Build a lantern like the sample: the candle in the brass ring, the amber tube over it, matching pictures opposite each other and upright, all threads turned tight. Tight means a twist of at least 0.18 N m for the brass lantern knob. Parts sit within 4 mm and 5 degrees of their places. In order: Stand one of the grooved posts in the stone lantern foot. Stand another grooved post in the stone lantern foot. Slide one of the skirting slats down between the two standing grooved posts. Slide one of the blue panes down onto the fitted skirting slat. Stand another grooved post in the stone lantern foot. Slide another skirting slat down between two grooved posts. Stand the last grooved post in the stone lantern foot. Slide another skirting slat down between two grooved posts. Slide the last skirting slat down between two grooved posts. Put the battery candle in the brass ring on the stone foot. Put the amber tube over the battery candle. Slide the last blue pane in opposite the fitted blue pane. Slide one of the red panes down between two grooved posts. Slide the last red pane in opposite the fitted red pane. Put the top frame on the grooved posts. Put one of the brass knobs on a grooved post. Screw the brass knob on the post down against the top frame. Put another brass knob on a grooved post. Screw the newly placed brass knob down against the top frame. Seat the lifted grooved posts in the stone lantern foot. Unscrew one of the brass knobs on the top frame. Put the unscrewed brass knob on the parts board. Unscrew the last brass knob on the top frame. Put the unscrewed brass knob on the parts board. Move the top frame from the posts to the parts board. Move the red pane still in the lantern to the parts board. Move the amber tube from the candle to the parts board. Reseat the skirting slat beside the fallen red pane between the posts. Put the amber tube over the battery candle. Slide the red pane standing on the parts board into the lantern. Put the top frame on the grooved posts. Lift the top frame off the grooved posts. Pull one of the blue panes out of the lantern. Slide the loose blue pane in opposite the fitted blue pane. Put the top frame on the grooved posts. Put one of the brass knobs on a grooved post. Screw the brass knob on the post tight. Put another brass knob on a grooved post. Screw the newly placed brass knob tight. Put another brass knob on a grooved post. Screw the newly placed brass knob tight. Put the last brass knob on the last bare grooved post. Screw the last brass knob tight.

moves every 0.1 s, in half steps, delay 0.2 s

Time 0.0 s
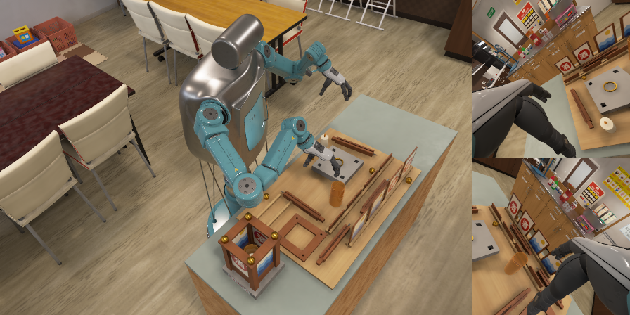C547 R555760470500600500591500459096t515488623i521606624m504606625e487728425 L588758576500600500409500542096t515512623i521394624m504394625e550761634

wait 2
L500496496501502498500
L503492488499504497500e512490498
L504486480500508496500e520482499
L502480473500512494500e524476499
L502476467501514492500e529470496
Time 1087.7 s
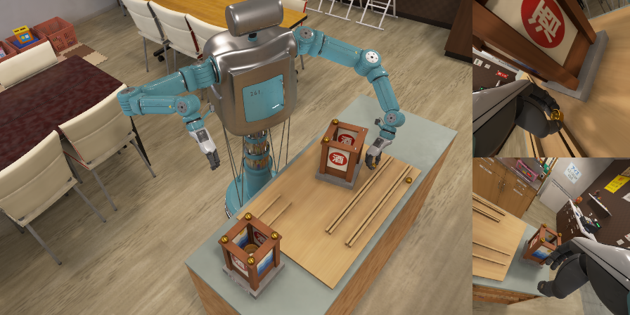C547 R455738469500600500541500409035t515522624i524572625m507571625e380704524 L625811515511598486581499559017t514470624i525438626m506439625e625730593

hold
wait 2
L504506517
L511514532
L513518537e508498524
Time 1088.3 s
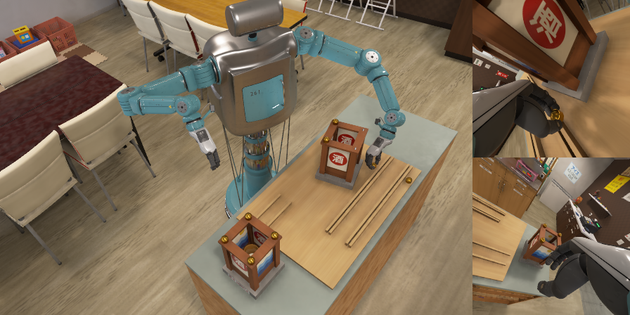C547 R455738469500600500541500409035t515522624i524572625m507571625e380704524 L625811515511598486581500559017t514470624i525438626m506439625e625730593

L511518532
L509518521
L502522512
L500522504
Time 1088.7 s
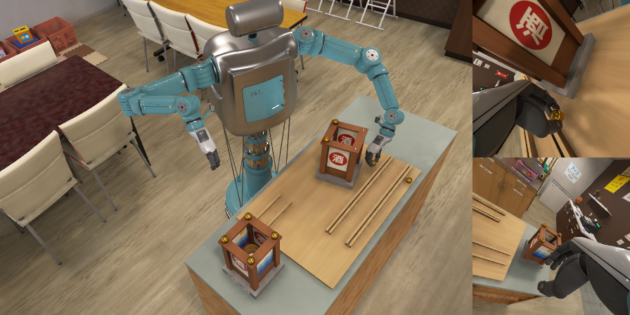C547 R455738469500600500541500409035t515522624i524572625m507571625e380705524 L628815521511598486581500559017t514470624i525438626m506439624e626730598

L500520500
L499512497
L500506500
hold
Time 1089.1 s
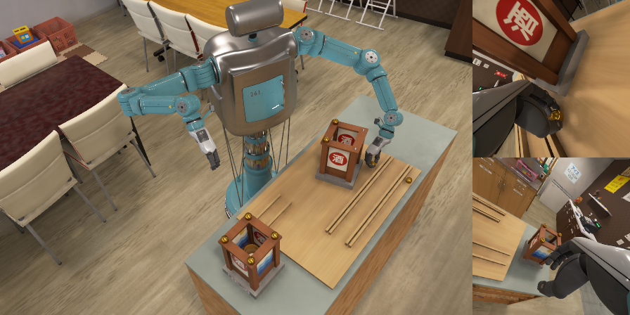C547 R455738469500600500541500409035t515522624i524572625m507571625e380705524 L628819523510598486581500559017t514470624i525438626m506439624e625733597

Lt505481494i497513495
hold
hold
Lt502490498i498507498m500503499
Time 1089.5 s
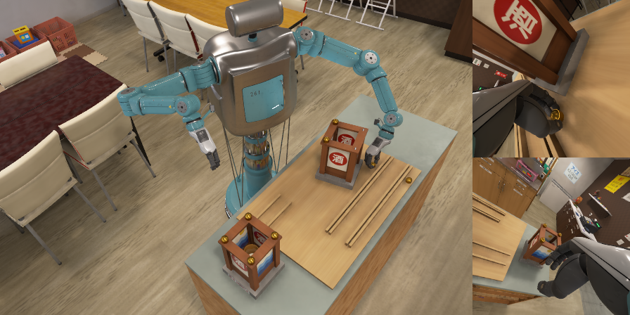C547 R455738469500600500541500409035t515522624i524572625m507571625e380705524 L628820523510598486581500559017t515470624i525438626m506439624e625733597

Lt499500500i500500501m500499500
Lt499501500i500499500
Lt500501500i500498500m500498500
Lt500501500i500497500m500498500
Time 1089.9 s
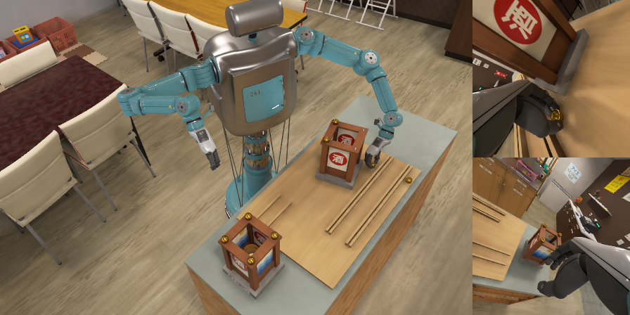C547 R455738469500600500541500409035t515522624i524572625m507571625e380705524 L628819523510598486581500559019t514472624i525438626m506438625e625733597

Lt500502500i500496500m500497500
Lt501508499i500487499m500491500
Lt501510499i500484499m500490500
Lt501506500i499485499
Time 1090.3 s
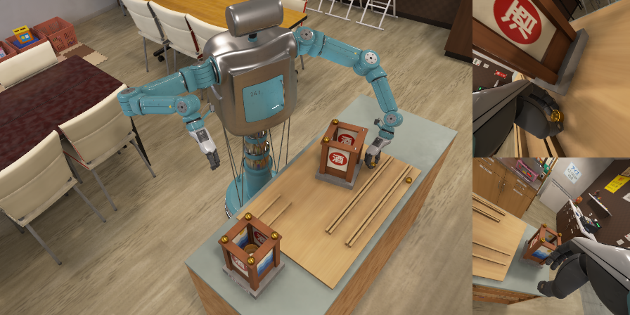C547 R455738469500600500541500409035t515522624i524572625m507571625e380705524 L628820523510598486581500559023t514474625i524437626m506436625e625733597

Lt500501500i499490499
Li499495500
Li500502501
Li500506501
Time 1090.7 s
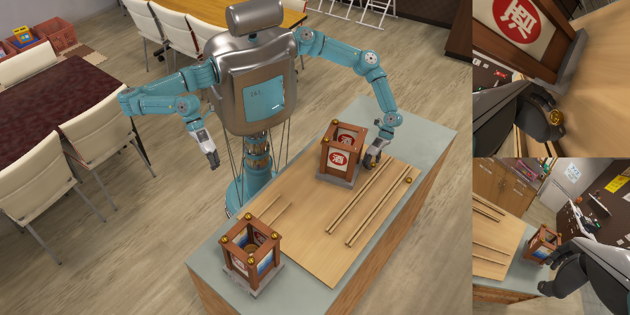C547 R455738469500600500541500409035t515522624i524572625m507571625e380705524 L628820523511598486581500559043t515481624i523420624m506426625e625733597

Li501507501
Li500507500
L502502501504498501500
L504502500510494506500i500505500
L505502498513492510500
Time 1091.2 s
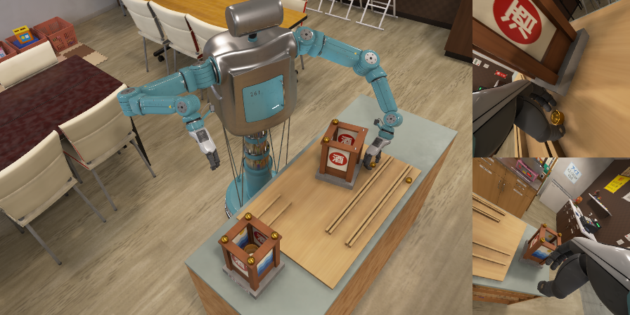C547 R455738469500600500541500409035t515522624i524572625m507571625e380705524 L628820523510598486581500559040t515480624i524425626m506426625e625733597

L503500497513490511500
L503502499513490511500
L503502499512494509500i500500499
L503502499507496505500i500498500
